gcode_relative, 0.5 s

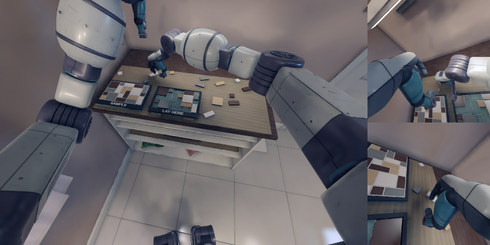R 925 26 59, -2 0 -100, 74 67 -1, 16, tips 24 32 134, 26 83 135, 9 55 93. L 837 48 336, 0 0 -100, -100 0 0, 33, tips 23 -22 138, 24 -95 140, 9 -54 93. Base. Camera 200 -12 615, 54 -9 -84, -16 -99 0

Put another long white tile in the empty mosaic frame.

T1 G91 G1 X53.1 Y27.2 Z-20.2 A0.0 B0.0 C-14.3 S16.2
T2 G91 G1 X0.0 Y0.0 Z0.0 A0.0 B0.0 C0.0 S32.8
